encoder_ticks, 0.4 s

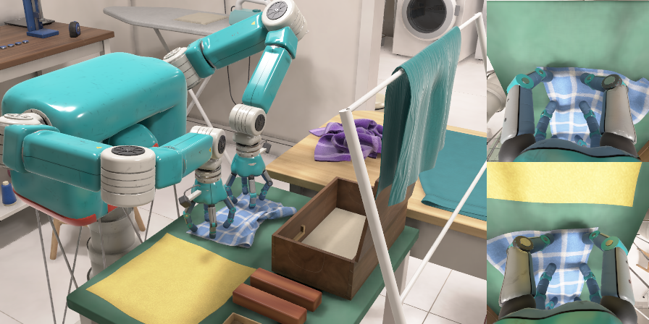R joints 96 27 -83 111 90 -79 -31, 336 -5 13, -1 0 -100, -69 72 1, 59, tips 0 -36 123, 36 0 123, 0 36 123, -37 0 123. L joints 120 49 -119 129 -83 48 136, 344 153 13, 0 0 -100, 72 69 0, 55, tips 0 33 123, 38 0 123, 0 -35 123, -36 0 123. Torso joints 313. Base. Camera 1025 -934 737, -48 76 -44, 85 53 -1
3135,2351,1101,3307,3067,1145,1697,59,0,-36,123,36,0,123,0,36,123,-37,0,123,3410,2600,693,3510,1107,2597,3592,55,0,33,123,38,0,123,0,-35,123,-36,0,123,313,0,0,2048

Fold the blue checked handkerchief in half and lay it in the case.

3133,2337,1098,3293,3065,1147,1697,41,0,-35,124,29,0,123,0,30,123,-30,0,123,3406,2585,696,3503,1105,2594,3603,43,0,27,123,37,0,123,0,-29,123,-30,0,123,312,0,0,2048
